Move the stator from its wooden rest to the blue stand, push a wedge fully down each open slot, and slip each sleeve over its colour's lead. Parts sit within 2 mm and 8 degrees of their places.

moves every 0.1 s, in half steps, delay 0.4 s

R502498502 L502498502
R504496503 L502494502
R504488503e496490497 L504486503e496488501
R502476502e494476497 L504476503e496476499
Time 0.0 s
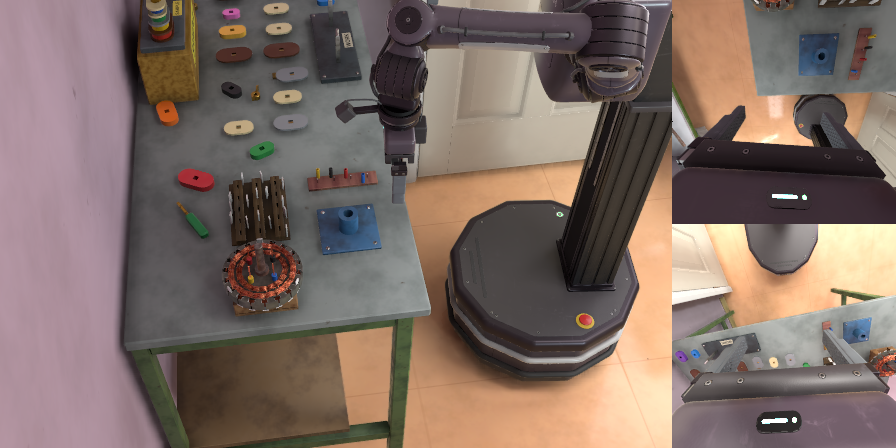C548 R545730601500600500499500400110e605657660 L523748495500600500501500600110e598675493

R502466502e494466497 L504466503e496466499
R504458503e497462495 L502456502e495460503
R504450503e501458494 L502448500e495456507
R502450502e501458494 L502450502e495456505
R502454502e499458496 L504452503e495458503
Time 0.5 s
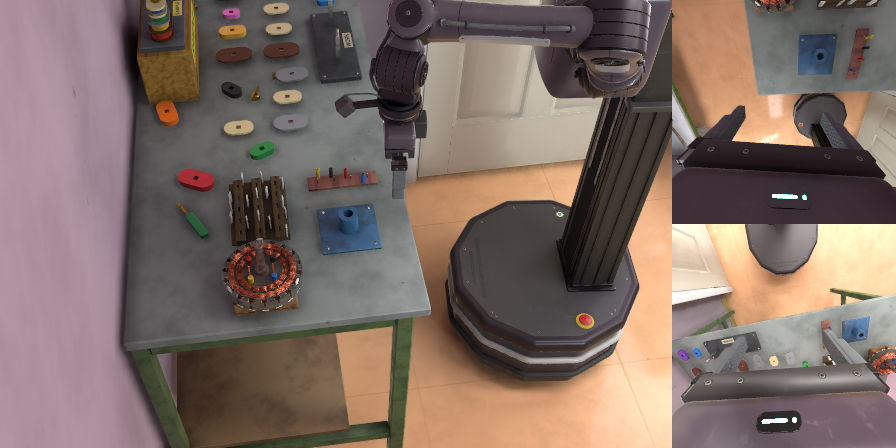C548 R545725601500600500499500400110e606652660 L523743495500600500501500600110e598670493

R504458503e497460495 L504456503e495460503
R504462503e496462497 L502460502e496462501
R502460502e496462497 L502460502e494462501
R502458502e497460495 L502458502e496460501
R504460503e494460497 L504460503e496460501
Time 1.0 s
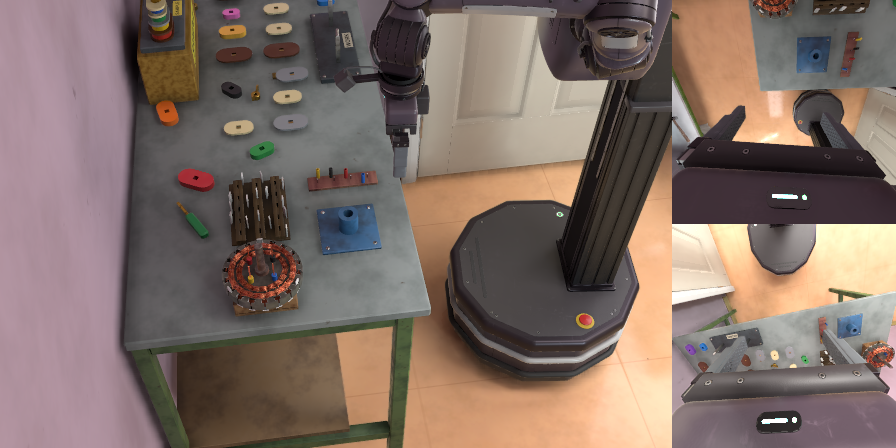C548 R545713601500600500499500400110e606642660 L523731495500600500501500600110e598660494

R504462503e494460497 L504460503e496462501
R504460503e496460497 L504458503e496462501
R502460502e496460497 L502458502e496460501
R502458502e496460497 L504458503e495460503
R504458503e497460495 L504458501e495460503
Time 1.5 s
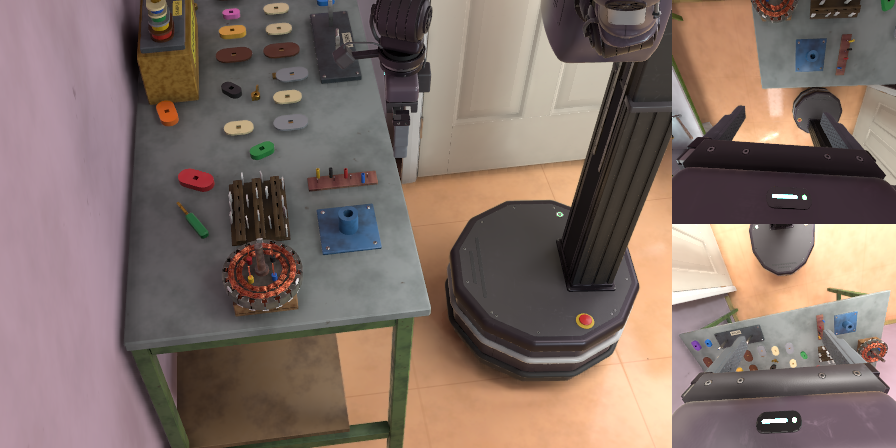C548 R545702601500600500499500400110e606631660 L523720495500600500501500600110e598649494

R504460503e496460497 L502460502e494462501
R504460503e494460497 L502460502e494462501
R502462502e494460497 L504460503e496460501
R502468502e492462499 L504466503e496462497
R504478503e490470500 L504476503e494472497
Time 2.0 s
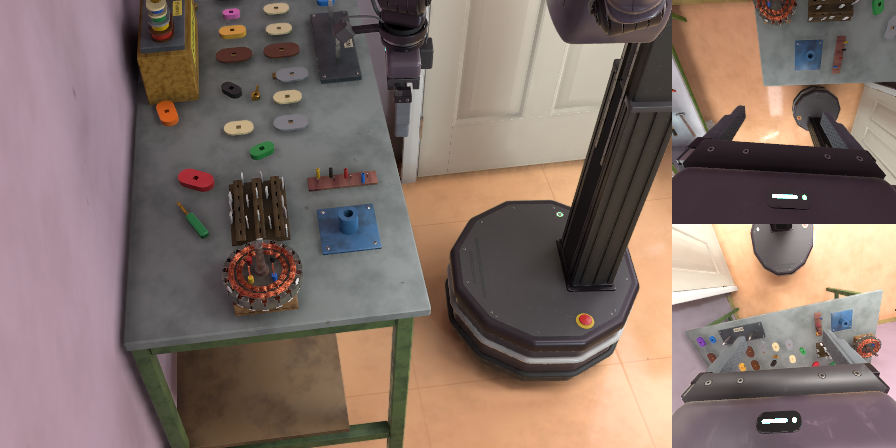C548 R545691601500600500499500400110e606620660 L523708495500600500501500600110e598638494

R504488503e492486499 L502488502e494488499
Re497498495
hold
L504496503
hold
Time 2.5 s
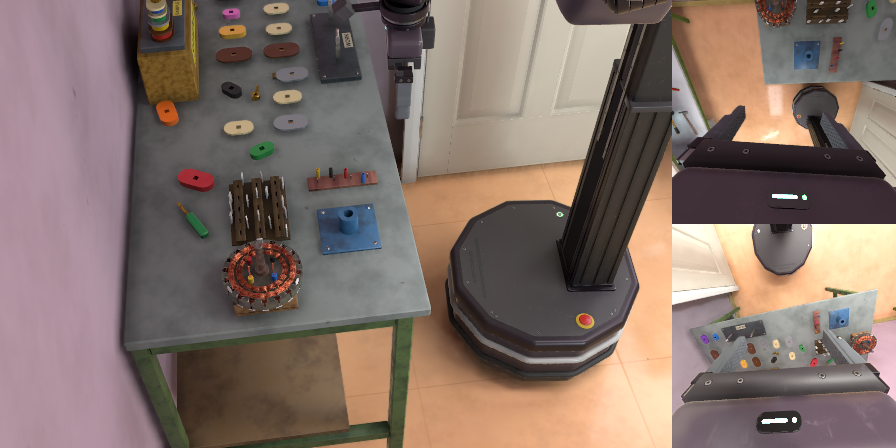C548 R545683601500600500499500400110e605609660 L523700495500600500501500600110e598627493

hold
B502503505
B508511515
B516520528
B522530541
B527538552
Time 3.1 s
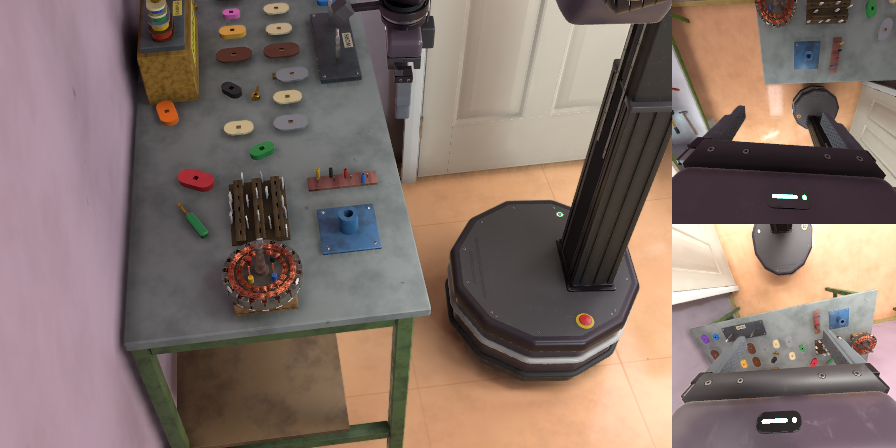C548 R545682601500600500499500400110e606609660 L523700495500600500501500600110e598627493

B532544561
B534548567
B535551570
B535552570
B534550568
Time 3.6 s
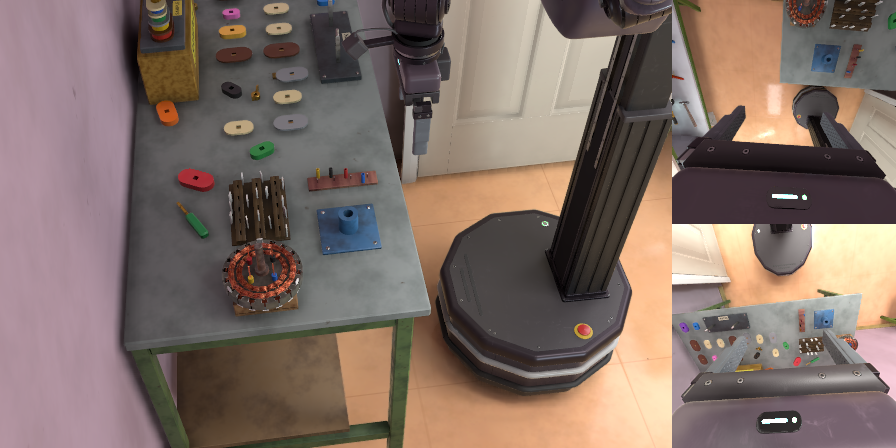C548 R534683572500600500514500401110e582609634 L527700464500600500486500599110e604628469

B532546563
B528540556
B524533547
B518525535
B512516522
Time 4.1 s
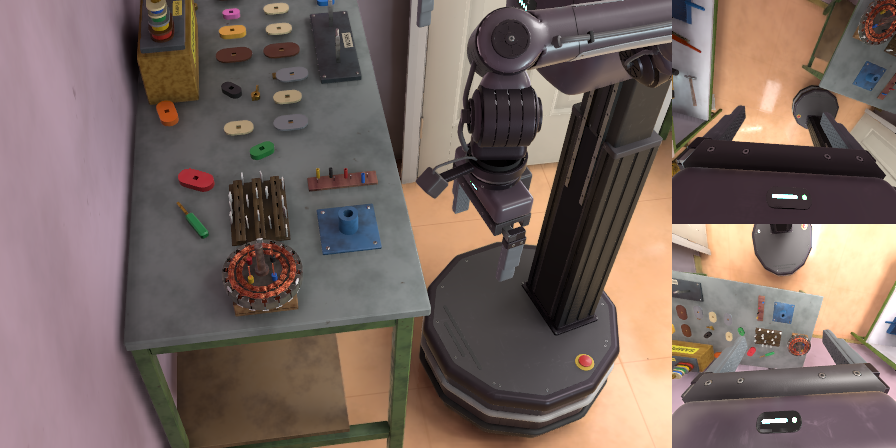C548 R527682520500600500537500407110e560609599 L547700414500600500463500593110e618627441

B505507510
hold
hold
hold
hold
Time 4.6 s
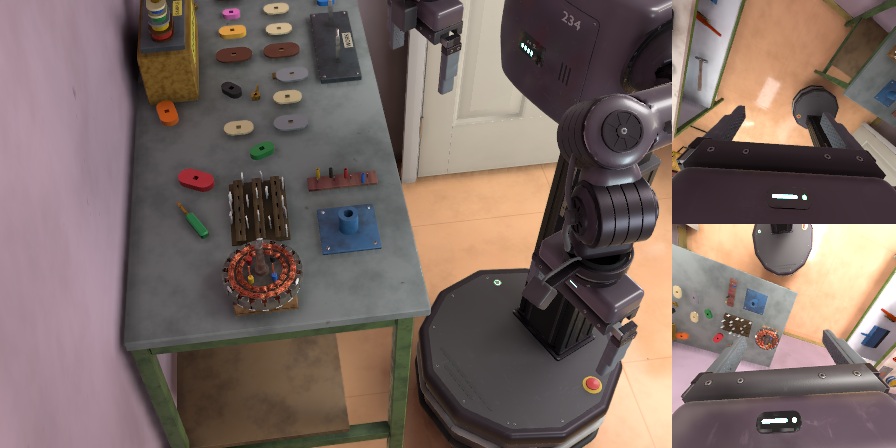C548 R529683485500600501552501414110e549609570 L566700384500600501448499586110e632627423

hold
hold
hold
hold
hold
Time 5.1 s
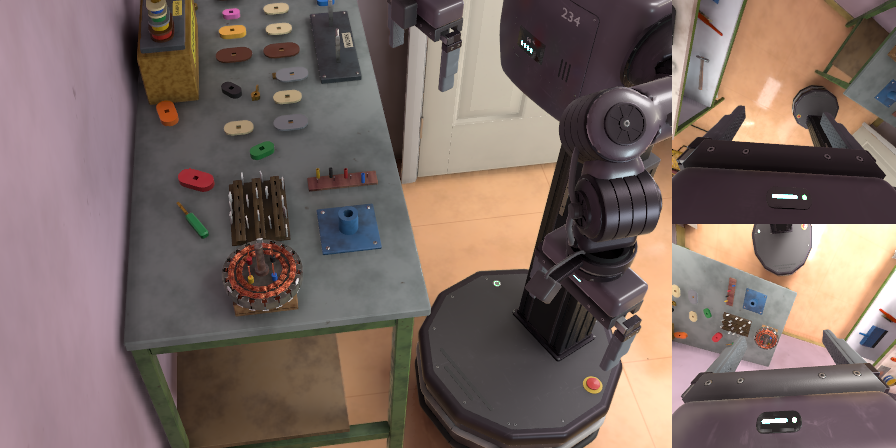C548 R529682487500600500552500415110e549609568 L566700385500600500448500585110e632627423

R499502506500504500460
R496506501500512500460
R490514500500522500460
R486518501500528500460
R483520503498532500460
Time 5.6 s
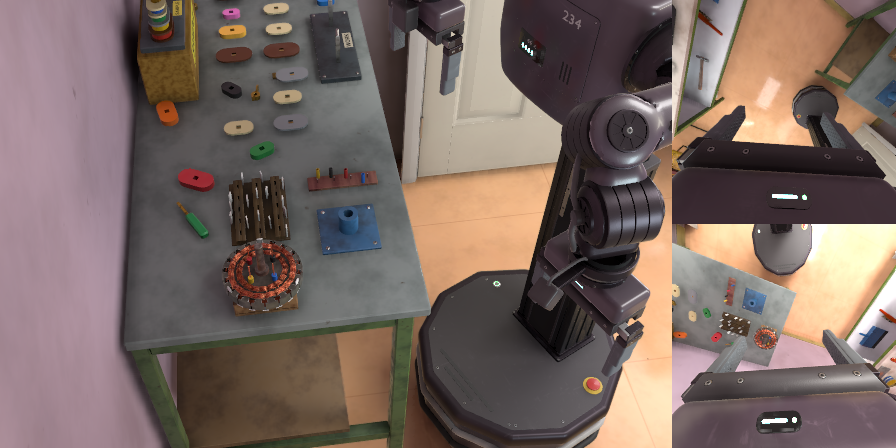C548 R529682486500600500552500415110e549609568 L566700384500600500448500585110e632627422

R483522505498536500460
R485522505500536500465
R485520505500536500500e468512486
R483520503500536502500e460518487
R481522503500536502500 L502500502
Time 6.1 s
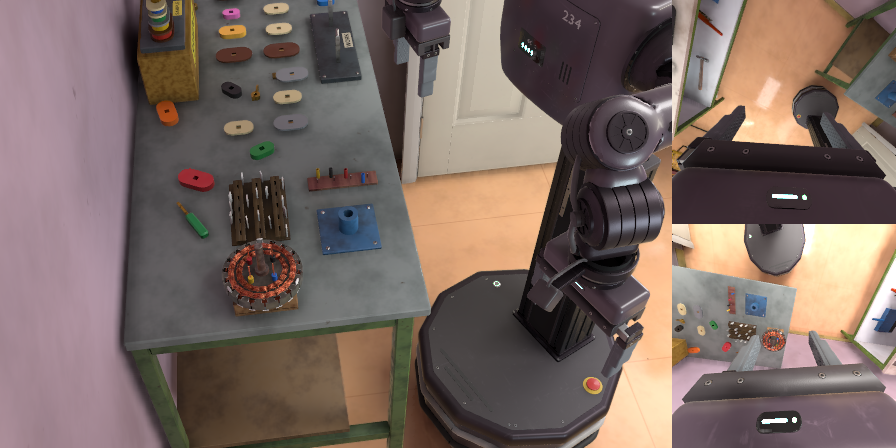C548 R526687485500600500532500405063e544610567 L566700384500600500448500585110e632627422

R481524503500536500500
R483522503500536500500e459520489
R485522505500536500500e457522488
R483522505500536500500
R483522503500536500500
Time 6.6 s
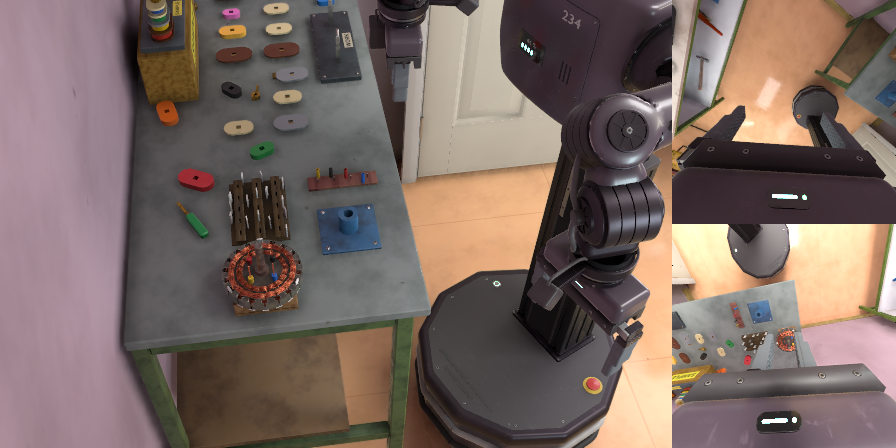C548 R521693485500600500497500400028e535614565 L566700384500600500448500585110e632628422

R483520503498538502500
R483522503498536502500
R483522503500536500500
R483522503500536500500
R483522503500536500500
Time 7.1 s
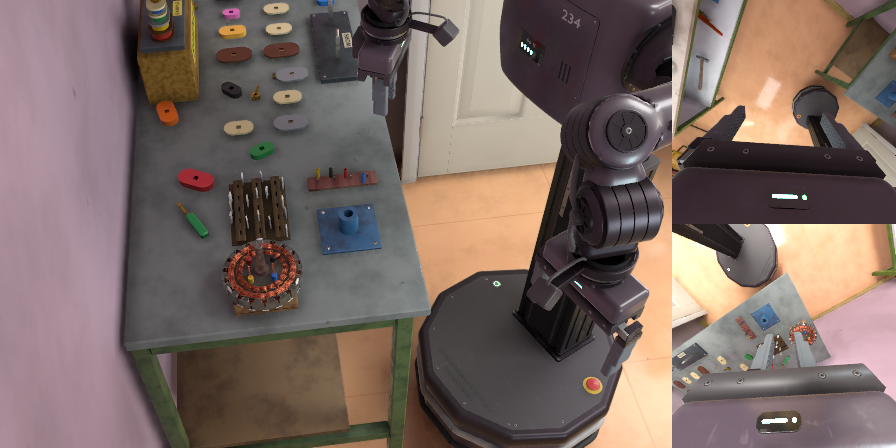C548 R515700485500600500463500407028e526619563 L566700384500600500448500585110e632627422

R483522505500536500500
R483522505500536500500
R483522503500536500500
R483520503500536500500
R483522503500536502500
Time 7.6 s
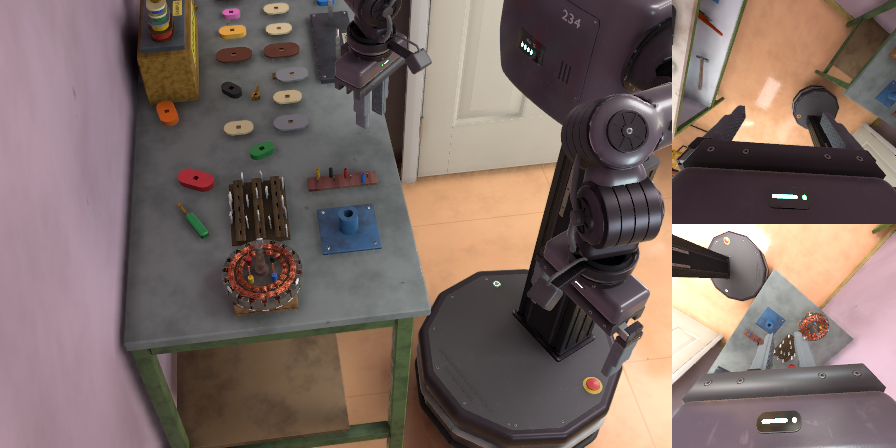C548 R510707485500600500430500429028e519624562 L566700384500600500448500585110e632627422

R483522503498536502500
R483522505498536500500
R483522505500536500500
R483522503500536500500e494510489
R483522503500536500500e496508489
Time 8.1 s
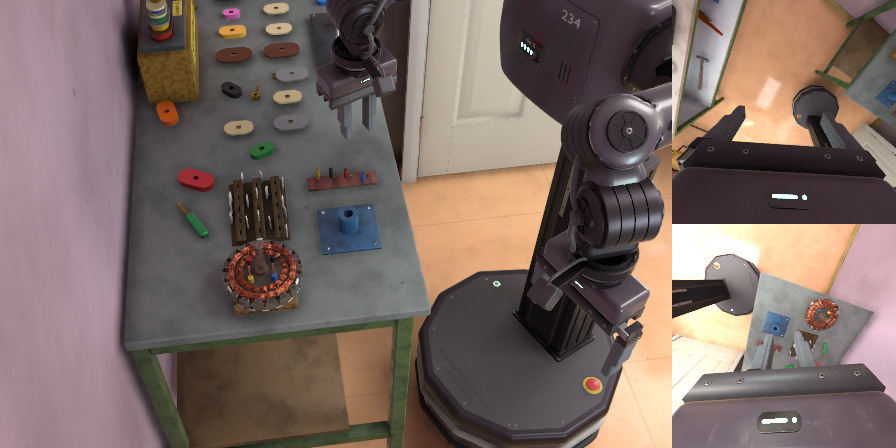C548 R505713485500600500411500455028e515628560 L566700384500600500448500585110e632627422

R483520503500536500500
R483520503500536500500
R483522505500536500500
R481522505500536502500
R483522503500536502500
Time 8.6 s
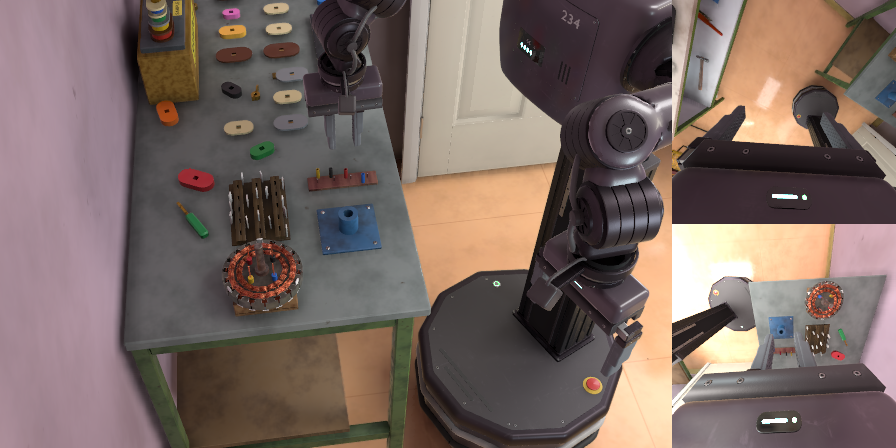C548 R500719485500600500401500489028e512632559 L566700384500600500448500585110e632628422

R485522503498536500500
R485522503498536500500
R483522503500536500500
R483520503500536500500
R483522503500536500500
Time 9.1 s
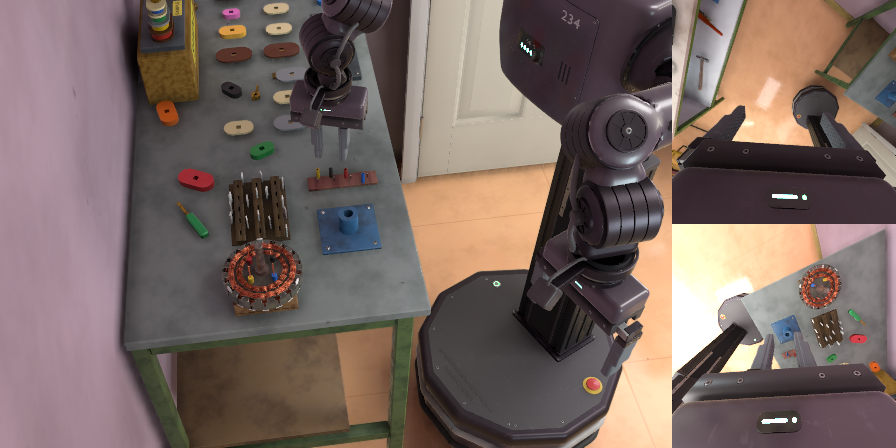C548 R494726485500600500404500527028e507638558 L566700384500600500448500585110e632627422

R481522503500536500500
R483522503500536502500
R483522505500536502500
R483522505500536500500e494516491
R483522503500536500500
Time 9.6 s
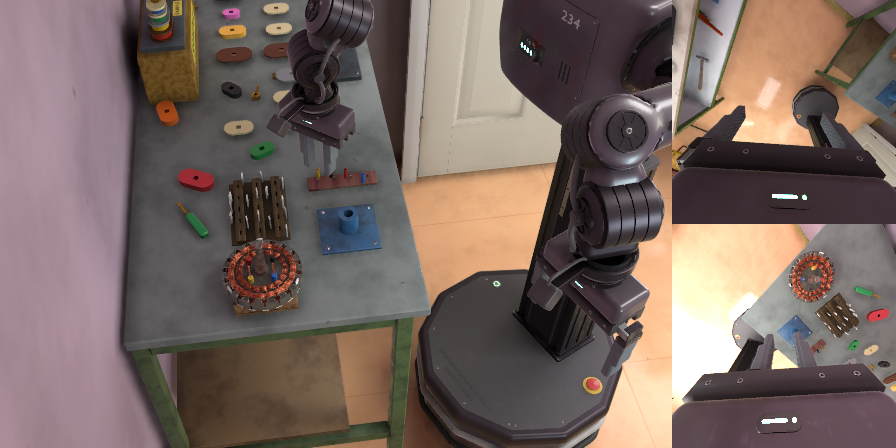C548 R490732485500600500417500556028e504643557 L566700384500600500448500585110e632627422

R483520503500536500500
R483522503500536500500
R483520503498532500500
R491512503498520500500
R499502504
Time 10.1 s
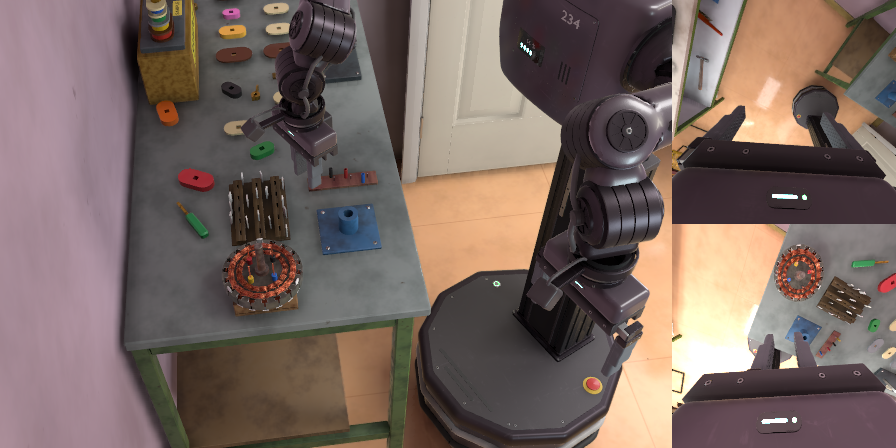C548 R485739485500600500442500582028e502648556 L566700384500600500448500585110e632628422

hold
hold
hold
hold
hold
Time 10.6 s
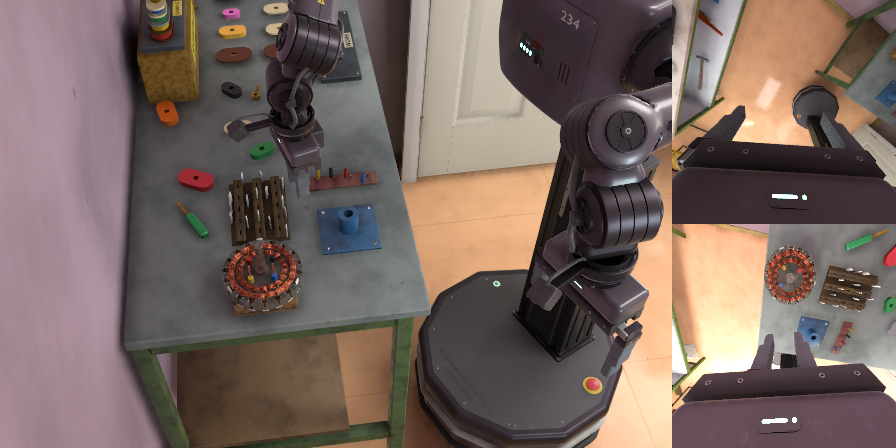C548 R481743485501600500463501593028e500652556 L566700384500600500448500585110e632628422

R501498506
hold
hold
hold
R493510503500516500500
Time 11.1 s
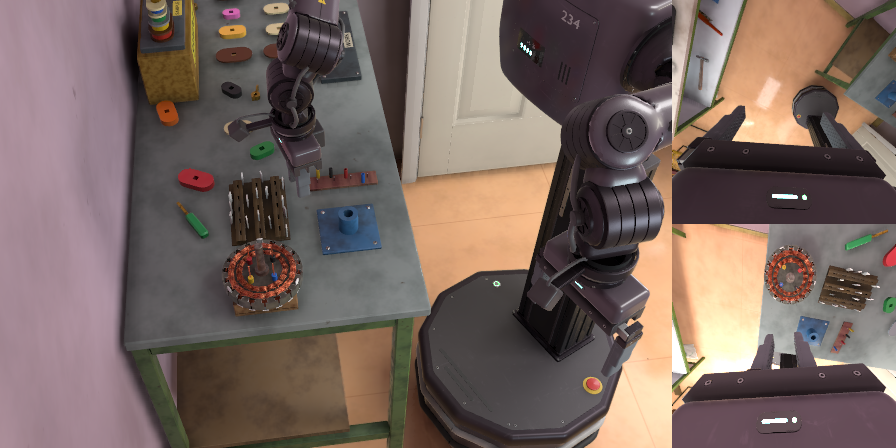C548 R481743485500600500462501593028e500652556 L566700384500600500448500585110e632628422

R486520501500532500500
R483522503500536500500
R483522503500536500500
R483522505500536502500
R483522505500536502500
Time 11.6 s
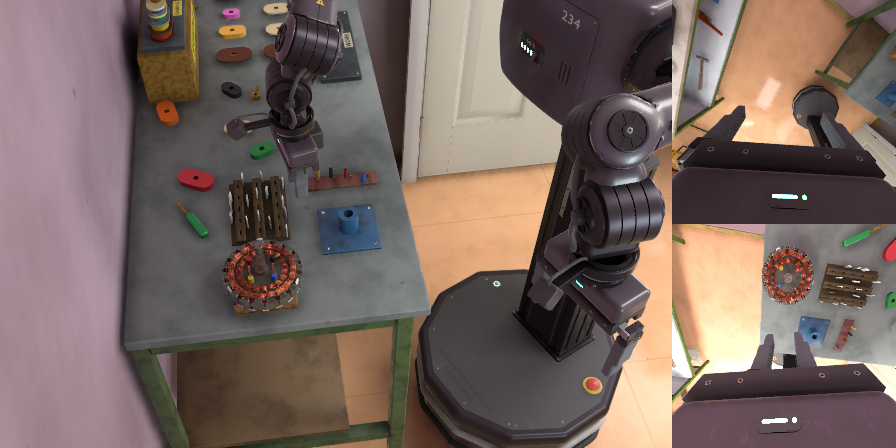C548 R480745486500600500474500597028e499654555 L566700384500600500448500585110e632628422

R483520503500536500500
R483522503500536500500
R483522503500536500500
R483522503500536500500
R483522503500536500500e499518486
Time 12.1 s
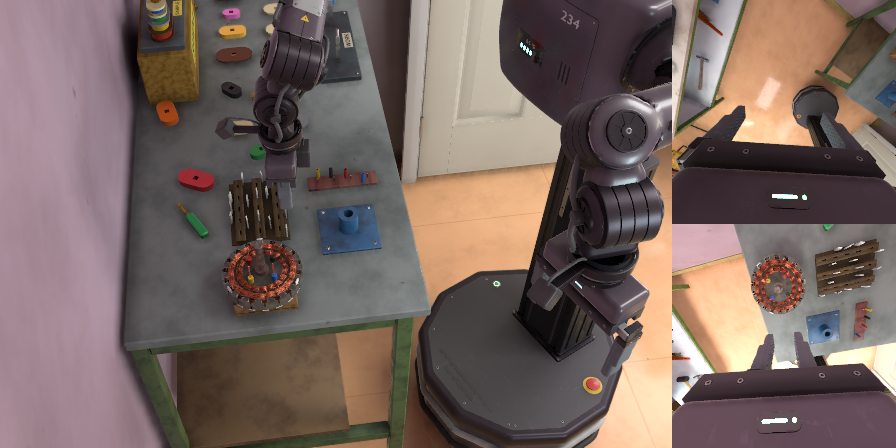C548 R475751486500600500509500600028e497660554 L566700384500600500448500585110e632628422

R483520503500536500500e499520484
R483522503500536502500e498522487
R483522503498536502500e498522487
R483522503498536500500
R483522505500536500500
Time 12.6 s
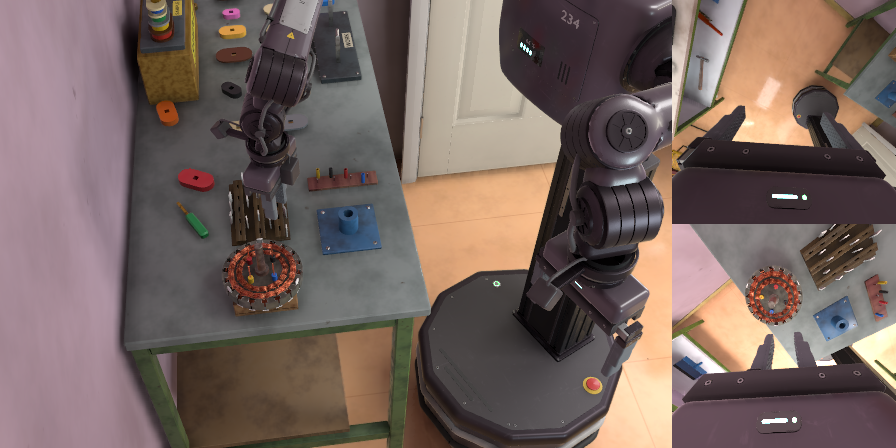C548 R469758486500600500543499590028e496665552 L566700384500600500448500585110e632627422

R485522503500536500500
R483520503500536500500
R485520503500534500500
R487518504500530500500
R491512503500520500500
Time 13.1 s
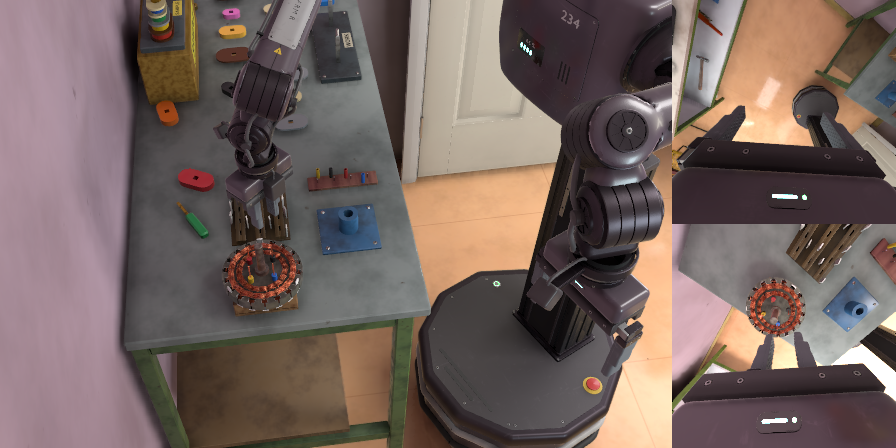C548 R465764486500600500569500572028e495670550 L566700384500600500448500585110e632627422

R495506503500512502500
R499502504500506502500
hold
hold
R500508500498504500500
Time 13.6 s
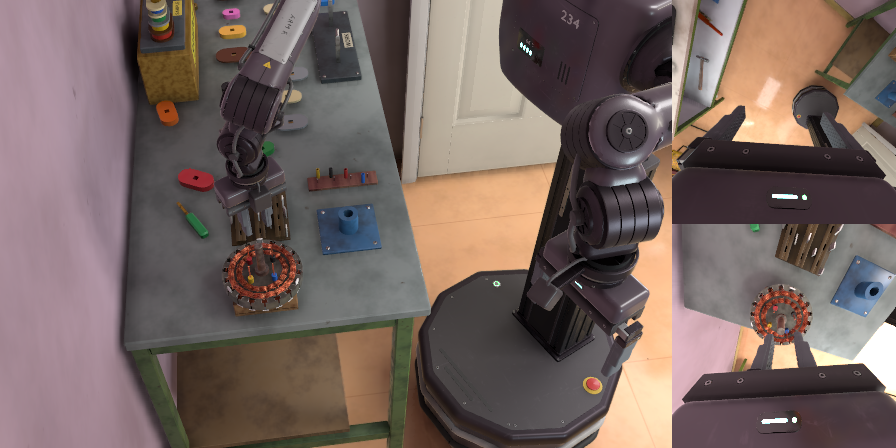C548 R461769486500600500586500551028e495675548 L566700384500600500448500585110e632627422

R500520498498510500500
R501538494500518500500
R499556492500524500500
R501564494500528500500
R502564500500528500500
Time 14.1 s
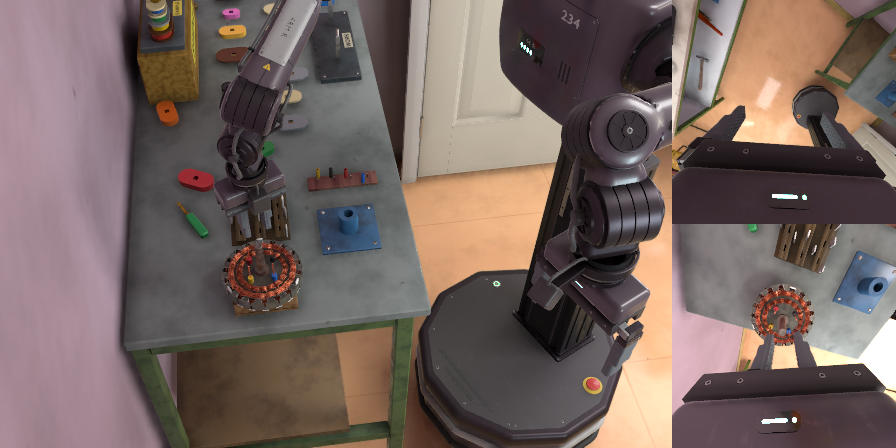C548 R461770485500600500588500547028e495676548 L566700384500600500448500585110e632627422

R503560505498518500500
R501552504
R502534502
R504520503
hold
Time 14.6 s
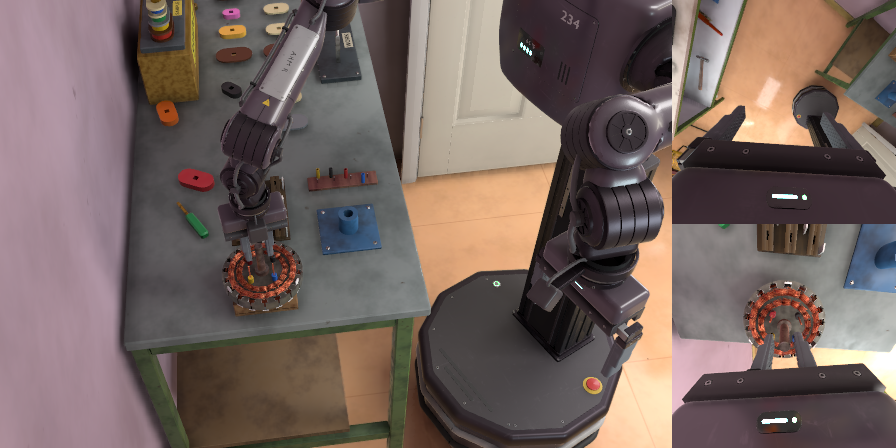C548 R460787483500600500597500526028e497687542 L566700384500600500448500585110e632627422

hold
R501498504500500500472
hold
hold
hold
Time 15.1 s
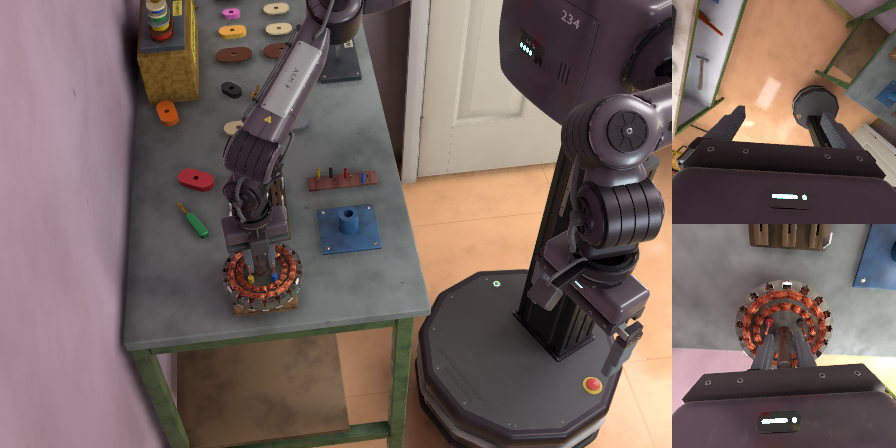C548 R460794483500600499597500525028e499693540 L566700384500600500448500585110e632627422

hold
hold
hold
R501496504500500502500
R503492505499500506500
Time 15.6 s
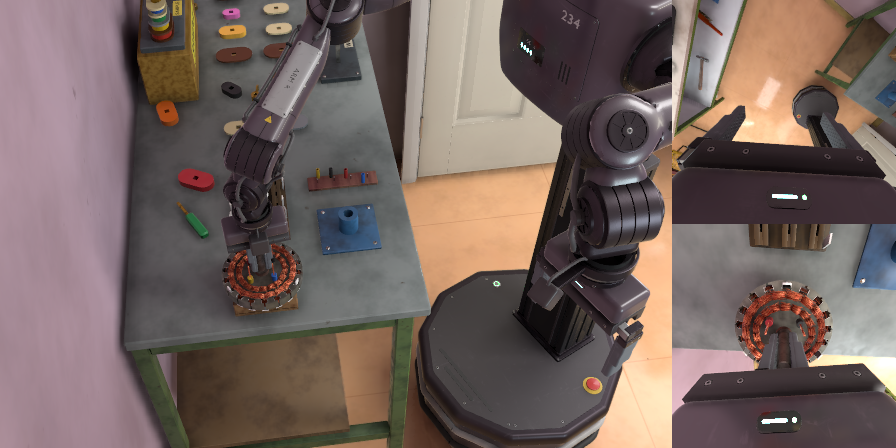C548 R460794483500600499597500525015e499693540 L566700384500600500448500585110e632627422

R505488505498500514500
R509482506494500521500
R513478506493500529500e482474545
R515474507490500533500
R515472507490500533500
R517472505490500535500
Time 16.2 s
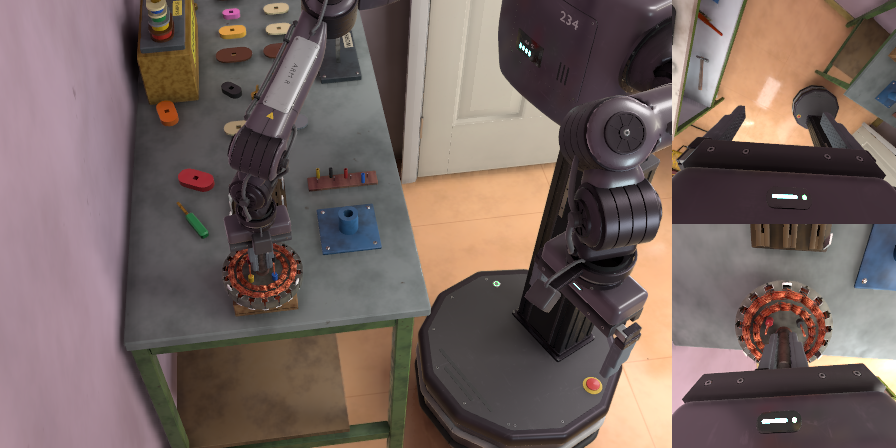C548 R461793483492600498597508525015e496691546 L566700384500600500448500585110e633627422

R518468503490500535500
R520458504490500533500
R517454505491500529500
R515460505493500525500
R511472504495500517500
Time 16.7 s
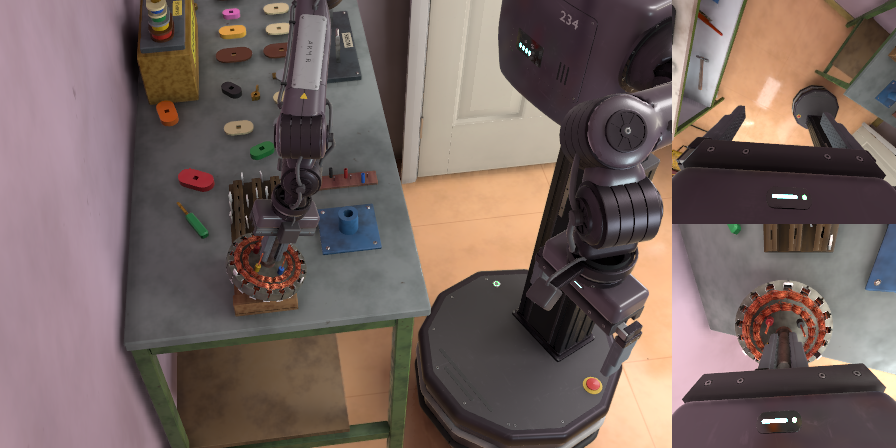C548 R466789485462592490589539523015e493686557 L566700384500600500448500585110e632628422

R508478501496498511500
R504484503499500508500
hold
hold
hold
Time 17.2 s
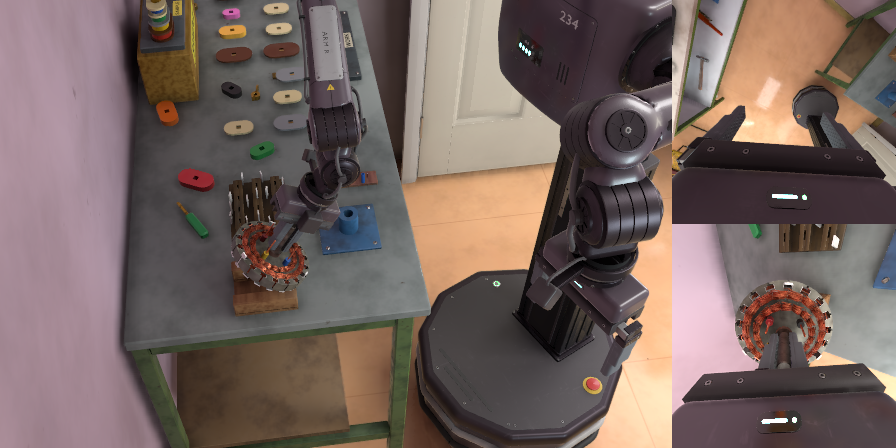C548 R469783486446583485581555521015e493684559 L566700384500600500448500585110e633628422

R509484508
R514480513
R521478518
R532480526e500490510
R544484538499498504500e499488516
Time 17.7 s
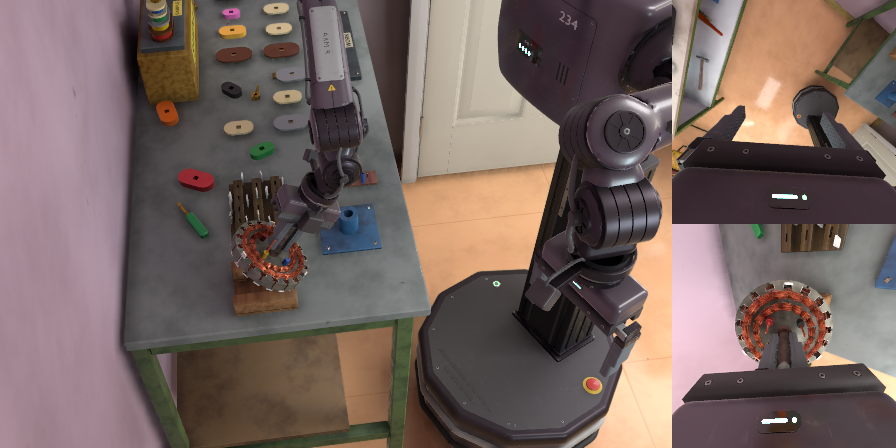C548 R469782486446583486580556520015e493684559 L566700384500600500448500585110e633628422

R553488546e496494520
R558490549499498504500e498500520
R560490551e501502518
R560490551e499506516
R558490549e500506512
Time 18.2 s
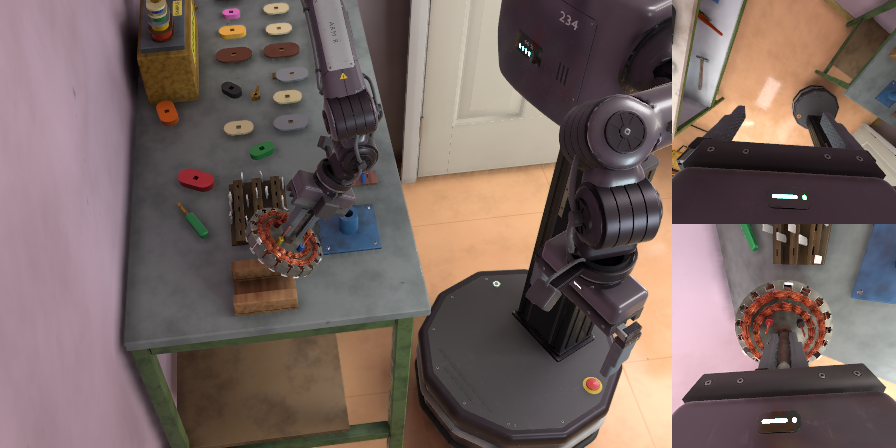C548 R477780493446583485580556521015e492682562 L566700384500600500448500585110e633628422

R558492549499498504500e501506508
R558492549e499508504 Le491500496
R560492551500498502500e500508498
R560490549e501508486
R557490547499498504500e502500464
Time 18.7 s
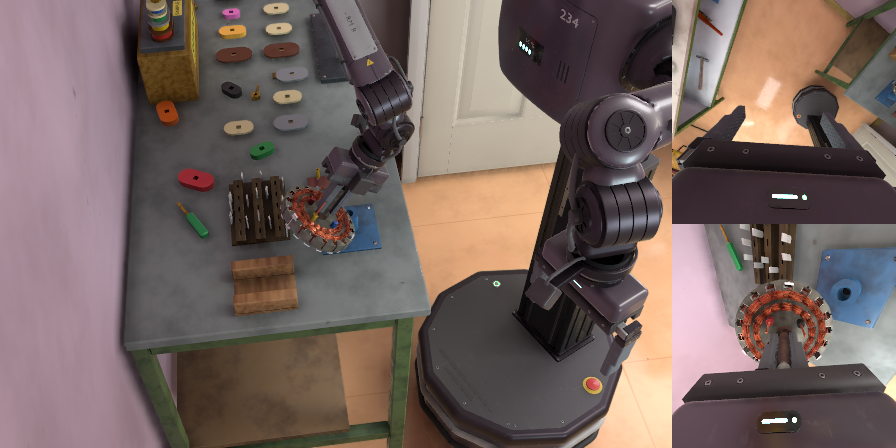C548 R492780506446583485580556521015e492683568 L566700384500600500448500585110e633627422

R551494544e503488448
R537502533500500500500e502492466 Le488500500
R522508522503500496500e498500498
R505506515504500491500e498488536 Le488502500
R493498507504500487500e497474560
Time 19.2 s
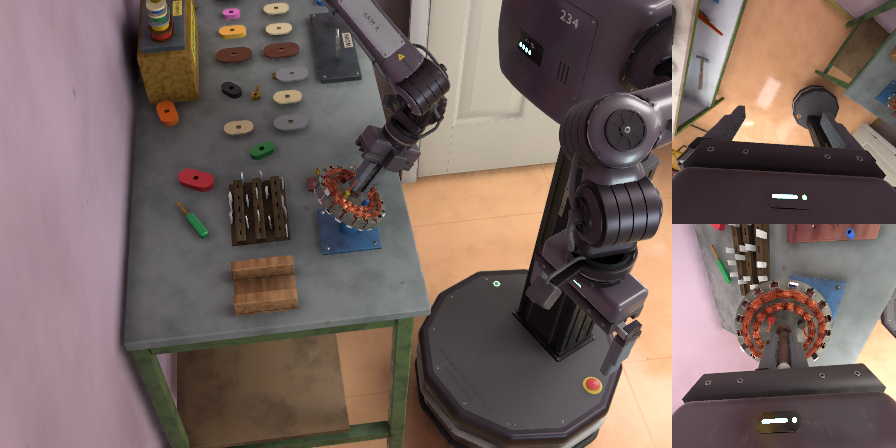C548 R508781519446583484579556522014e492685566 L566700384500600500448500585110e632628422

R487492502506500481500e501476575
R484486499506500477500e506482578
R484484497507500473500e509484565
R484484497509500473500
R484486497509500473500
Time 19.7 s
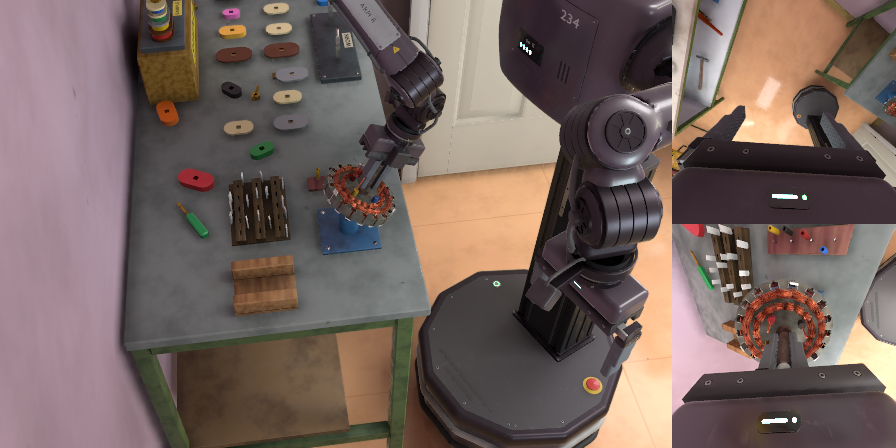C548 R510784523459590488587543525014e492681575 L566700384500600500448500585110e632627422

R484488497507500473500
R484488499507500475500
R486488499506500479500
R490488500505500485500
R494490501504500491500
